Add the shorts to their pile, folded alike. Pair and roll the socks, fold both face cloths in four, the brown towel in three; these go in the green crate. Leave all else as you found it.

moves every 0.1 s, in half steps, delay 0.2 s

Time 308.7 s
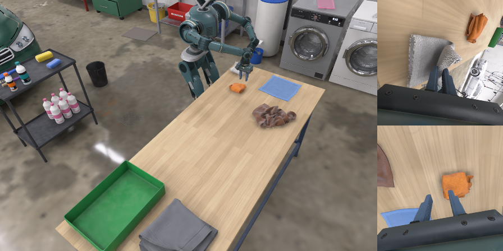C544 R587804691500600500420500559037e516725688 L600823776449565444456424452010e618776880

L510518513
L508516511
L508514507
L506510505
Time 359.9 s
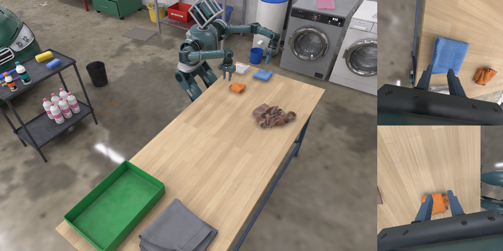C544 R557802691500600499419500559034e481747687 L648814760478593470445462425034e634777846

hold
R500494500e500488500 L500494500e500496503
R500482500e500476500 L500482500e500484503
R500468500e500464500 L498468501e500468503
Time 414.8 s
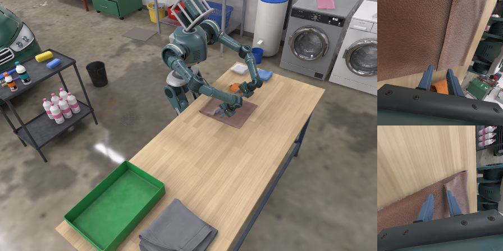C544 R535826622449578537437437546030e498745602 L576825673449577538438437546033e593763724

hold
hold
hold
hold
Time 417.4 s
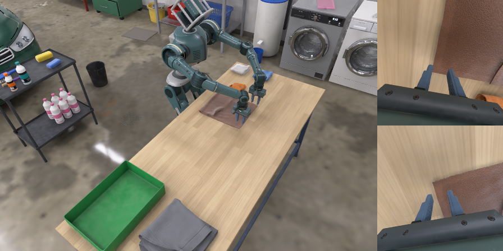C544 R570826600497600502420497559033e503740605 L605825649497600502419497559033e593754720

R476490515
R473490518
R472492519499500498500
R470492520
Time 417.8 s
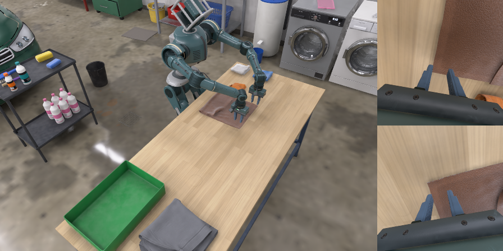C544 R566824603497600502420497559033e500738603 L605825649497600502419497559033e593754720

R467492522
R465490524e474480489
R464492525500500500500e473476490
R464494525
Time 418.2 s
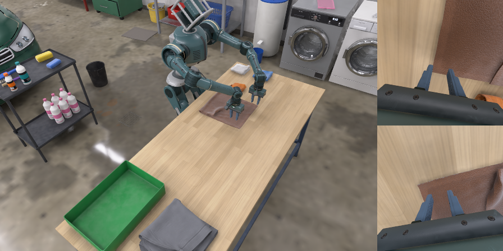C544 R560822607499600501420498559033e494734600 L605825649497600502419497559033e593754720

R461496524499500498500
R460496527499500498497
R459498528
R457500530500500500500
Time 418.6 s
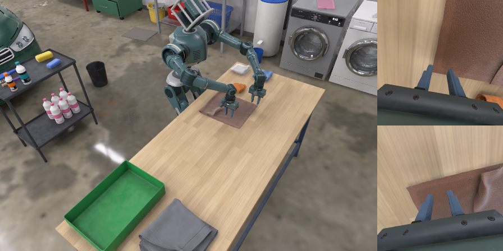C544 R551821613500600500420500559033e488730597 L605825649497600502419497559033e593754720

R456502531e464504489
R451504532499500498500e462512489
R450506533e466510491
R449510536499500498500
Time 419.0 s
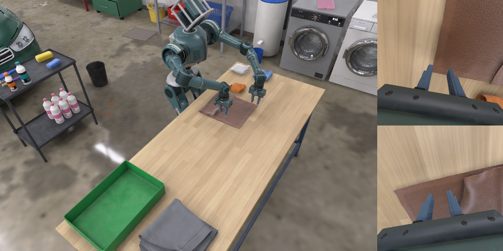C544 R542821619500600500420500560030e481729595 L605825649497600502419497559033e593754720

R451512534 L500500500
R454512532e470516493
R460514527500500500500e470528493
R468514521499500498500e479520496
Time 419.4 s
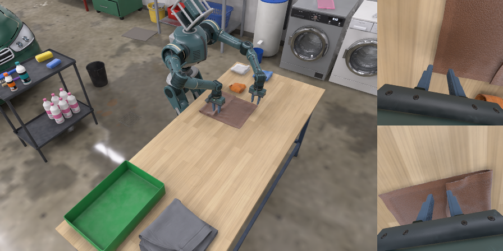C544 R531823626502600499420502559030e474731594 L605825649497600502419497559033e593754720

R475514516
R484512512
R490514507500500500500
R495512504
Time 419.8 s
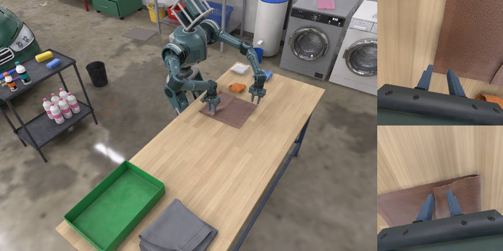C544 R524826631502600498420503560030e469735593 L605825649497600502419497559033e593754720

R495512504
R497512502
R498512501
R500512500
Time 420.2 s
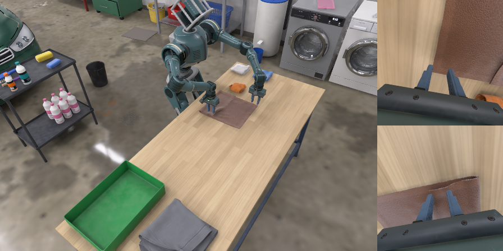C544 R523828632503600498420503559030e469736593 L605825649497600502419497559033e593754720

hold
hold
hold
R499506498
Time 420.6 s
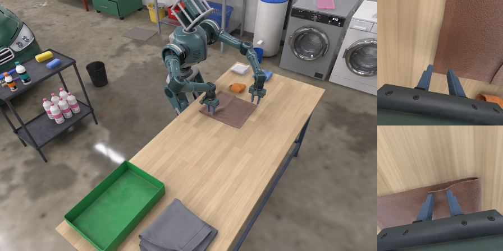C544 R523830632503600498420503559030e470738593 L605825649497600502419497559033e593754720

R498514497e496516501
R496518498e493524500
R496516498499500498500e493520500
R499510498e496514501
Re497506500
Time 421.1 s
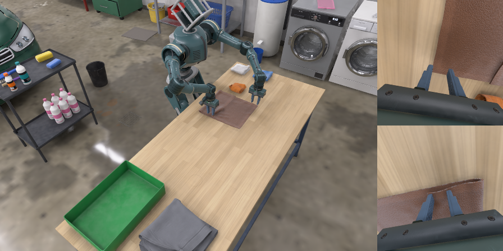C544 R523833632503600498420503559030e469741593 L605825649497600502419497559033e593754720

hold
hold
hold
R500502500
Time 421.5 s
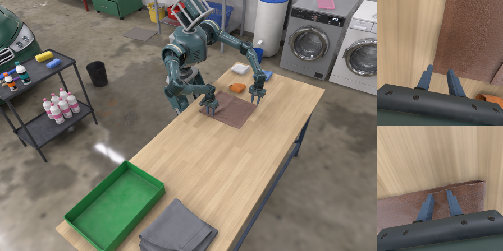C544 R522834631503600498420504559030e468742593 L605825649497600502419497559033e593754720

hold
R500504500
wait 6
R498502501500500500495
R497504502
R495504504500500500490
hold
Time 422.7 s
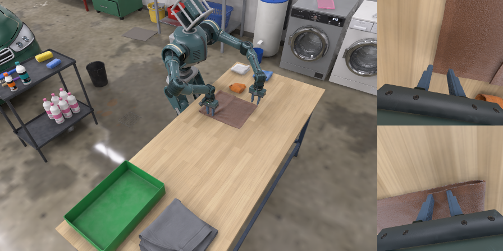C544 R522834632504600498420504559027e468742593 L605825649497600502419497559033e593754720

R494504502501500502494
R494504505
R494504505498500501494
R494504505
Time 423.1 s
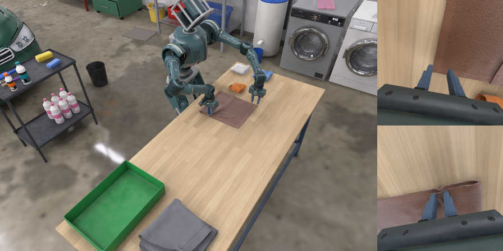C544 R522834632503600498420504560016e468742593 L605825649497600502419497559033e593754720

R495504504501500502494
hold
R497504500
hold
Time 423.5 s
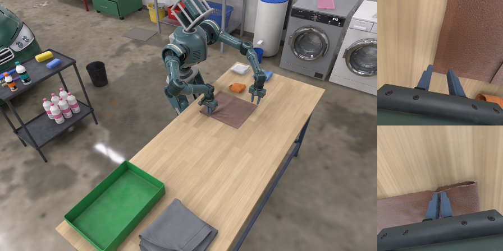C544 R521834633503600498420504559006e468742593 L605825649497600502419497559033e593754720

hold
R500504500500500500490
hold
hold
hold
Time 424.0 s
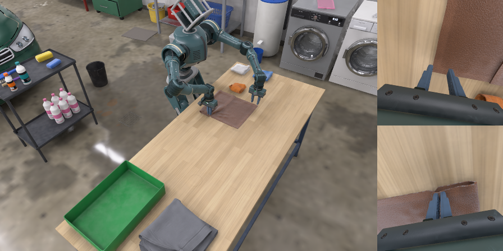C544 R521834633503600498420504560004e467743593 L605825649497600502419497559033e593754720

hold
R500498500498500497500
R498496501496500495500
R498494501494500492500
R498492501494500492500
R497488500493500490500
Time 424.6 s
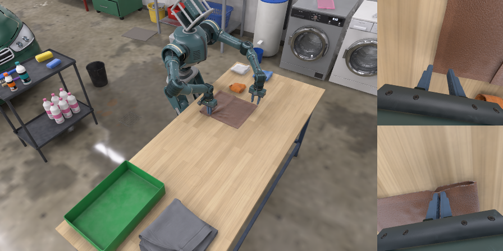C544 R521833633506600496420507560004e467742593 L605825649497600502419497559033e593754720

R497488500492500489500
R497488500489500486500
R497486502487500482500
R497486502484500482500
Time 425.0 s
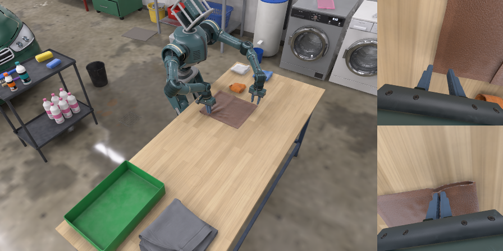C544 R520831633514599490421517559004e464743592 L605825649497600502419497559033e593754720

R497488502486500481500
R498488501486500481500
R498490501487500482500
R498492501489500486500e484520502
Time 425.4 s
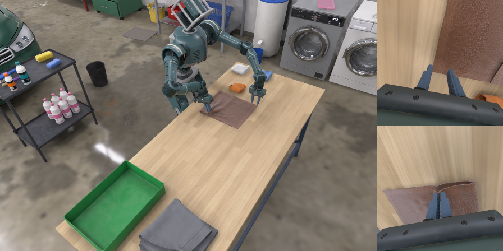C544 R519828634527594480424534556004e460745592 L605825649497600502419497559033e593754720

R498492501492500489500e481520502
hold
hold
R500500500
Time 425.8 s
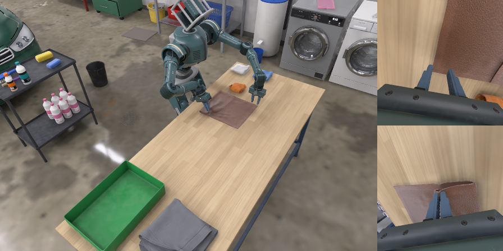C544 R519826634536589473428545553004e457748593 L605825649497600502419497559033e593754720

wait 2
R500502500
R498506501
R497510502502500503500
R497510502504498505500
R497510502505498506500
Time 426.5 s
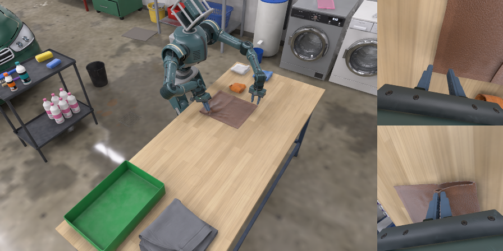C544 R519827634536589473428545553004e457749593 L605825649497600502419497559033e593754720

R495514504507500510500
R495514504511500514500
R495514504513500520500
R496512505516500521500
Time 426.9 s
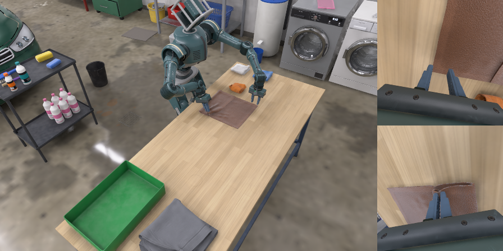C544 R518829635531592477426539555004e458749593 L605825649497600502419497559033e593754720

R496512505514500519500
R495510504512500516500
R495510504510500513500
R497506502506500508500
